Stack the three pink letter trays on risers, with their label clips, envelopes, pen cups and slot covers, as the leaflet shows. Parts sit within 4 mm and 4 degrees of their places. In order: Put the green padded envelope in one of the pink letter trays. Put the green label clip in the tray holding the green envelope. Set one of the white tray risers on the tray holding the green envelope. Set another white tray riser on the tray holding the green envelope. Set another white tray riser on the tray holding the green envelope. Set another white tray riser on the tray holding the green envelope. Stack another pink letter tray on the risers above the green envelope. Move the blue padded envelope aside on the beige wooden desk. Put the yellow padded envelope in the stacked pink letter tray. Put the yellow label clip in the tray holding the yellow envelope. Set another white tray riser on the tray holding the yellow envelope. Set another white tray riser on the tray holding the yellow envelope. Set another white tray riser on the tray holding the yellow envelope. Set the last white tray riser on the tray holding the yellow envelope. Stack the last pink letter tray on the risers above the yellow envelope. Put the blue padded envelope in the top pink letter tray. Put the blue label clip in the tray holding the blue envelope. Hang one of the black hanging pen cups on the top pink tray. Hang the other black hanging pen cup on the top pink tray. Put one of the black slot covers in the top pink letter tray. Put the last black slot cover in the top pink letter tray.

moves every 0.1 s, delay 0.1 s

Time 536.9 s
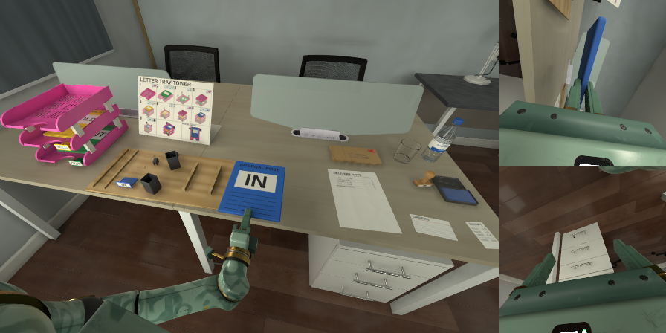C544 R587675232515590540406500534110e537598158 L499638343518501598500400501010e423617266 E520544

L501447499e492497504
L500448499
L500448500502500499500
L500447500
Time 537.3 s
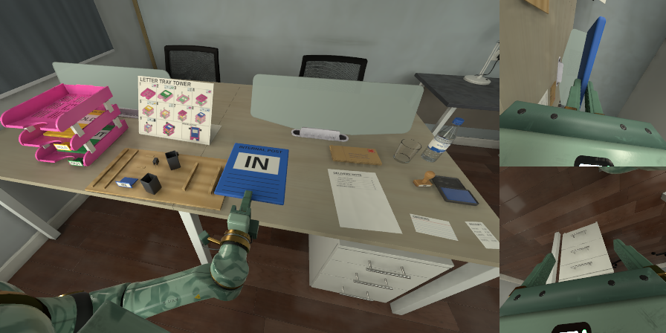C544 R587675232515590540406500534110e537598158 L499615343518502598500400502010e419616268 E520544

L501452500502500500500
L501461500e505499510
L500473500
L500488500
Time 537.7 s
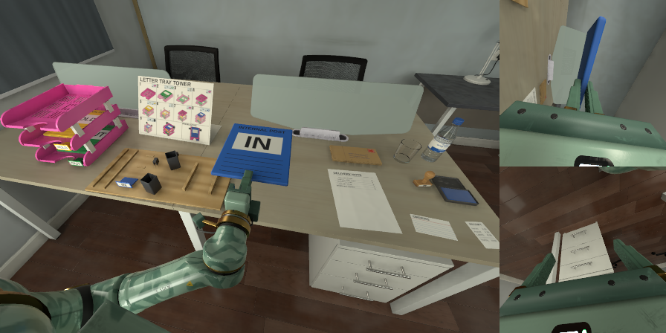C544 R587675232515590540406500534110e537598158 L499598343518501598500400501010e420616271 E520544

L500497500
hold
hold
B501502501
B502507502
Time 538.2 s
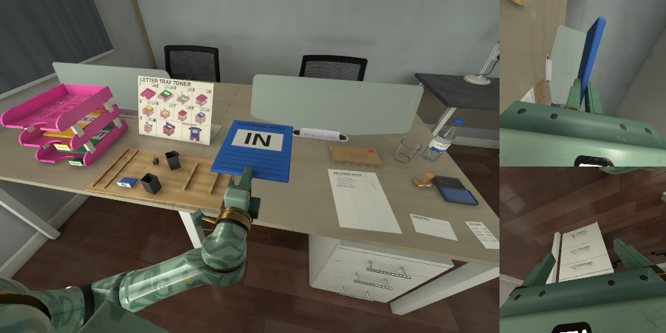C544 R587675232515591540406500534110e537598158 L499595343518500598500400500010e421615272 E520544

B505514504
B508521507
B510529510
B512535512
